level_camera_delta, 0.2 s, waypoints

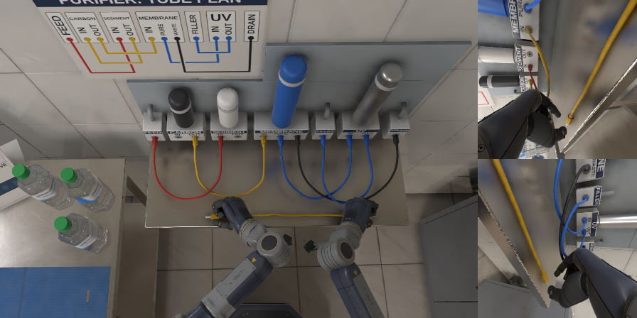R 360 1175 232, 71 70 5, -3 -4 100, 11, tips 16 28 124, 15 64 125, 6 44 74, -10 40 66, -22 39 60. L -61 1175 231, -71 70 -2, 7 4 -100, 10, tips 15 -29 125, 15 -65 126, 6 -44 74, -10 -40 66, -21 -39 60. Base. Camera 1212, 0 95 32, 100 0 0

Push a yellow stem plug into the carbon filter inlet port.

R499511503500500500501t500500500i500501501m500500500r500500500l500500500 L499510504500500500499t500500500i500499500m500500500r500500500l500500500
